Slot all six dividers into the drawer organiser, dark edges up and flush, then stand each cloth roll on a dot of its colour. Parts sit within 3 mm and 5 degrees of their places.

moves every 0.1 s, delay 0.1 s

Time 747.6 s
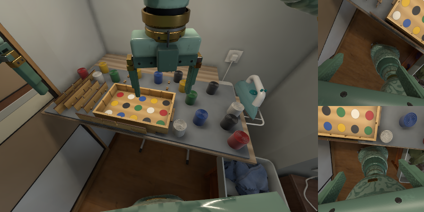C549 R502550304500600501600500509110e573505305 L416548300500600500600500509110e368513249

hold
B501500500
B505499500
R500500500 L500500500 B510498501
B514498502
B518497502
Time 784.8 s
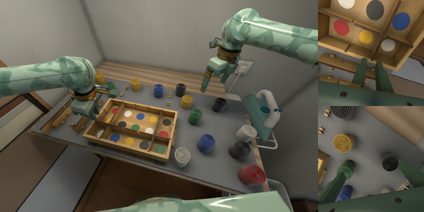C549 R558583349500600500586500550110e608532297 L432598321482598504494502400018e382536278

L479492513502482498497
L479495512501482498500
L479496512501482498500
L480497512502482498500
L480497512502482498500
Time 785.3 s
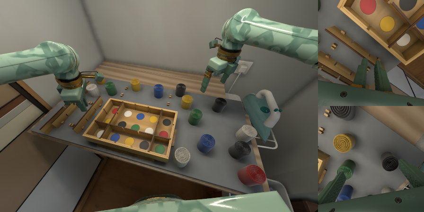C549 R558583349500600500586500550110e608532297 L422595328486599500524503403015e379534276

L480498512502482498500
L480498512502482498497
L480499513502482498500
L480499513501482498500
L480500512501482498500
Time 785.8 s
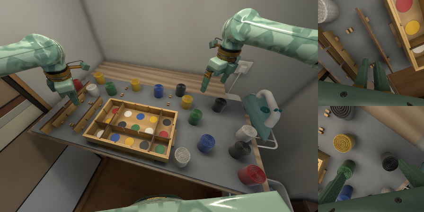C549 R558583349500600500586500550110e608532297 L409594336491600498559504419012e378534274

L480500512502482498500
L480500513502482498500
L480499513502482498500
L480499513502482498500
L480500513502482499500
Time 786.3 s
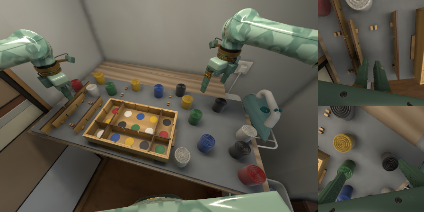C549 R558583349500600500586500550110e608532297 L398594343496600498583502444012e379535275

L480500512502482499500
L481501512502483498500
L483502511502485498500
L488502507501489499500
L494500503
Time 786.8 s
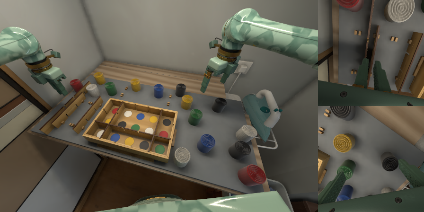C549 R558583349500600500586500550110e608532297 L388595350500600500596500473012e381536278

hold
hold
hold
hold
L498512500500499500500
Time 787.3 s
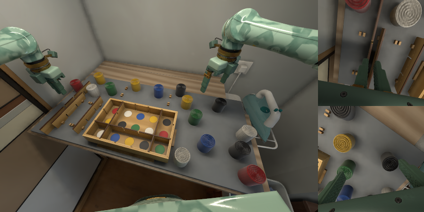C549 R558583349500600500586500550110e608532297 L388595350500600500597500475012e381536278

L496524501
L497527501
L499524500
L500519499e501506501
L500515499
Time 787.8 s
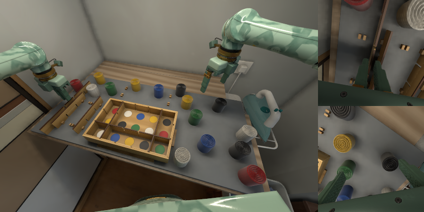C549 R558583349500600500586500550110e608532297 L386608351500600500597500476012e382541279

L500511500
L500510499
L501507499
L500504499
L500501500
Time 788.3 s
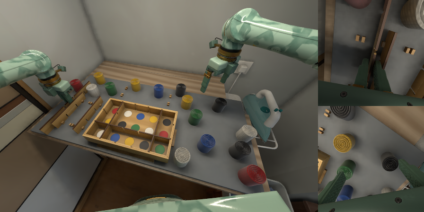C549 R558583349500600500586500550110e608532297 L387612351500600500597500476012e383543279

L500500500
hold
L500499499500500500488
hold
hold
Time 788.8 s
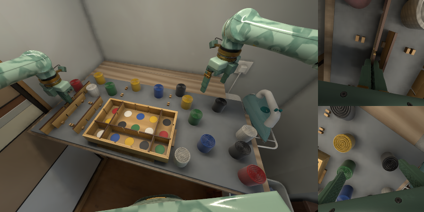C549 R558583349500600500586500550110e608532297 L387612351500600500597500476003e383543279

hold
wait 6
L500487499
L501473499
L506460498500503500500
L513456496500506499500
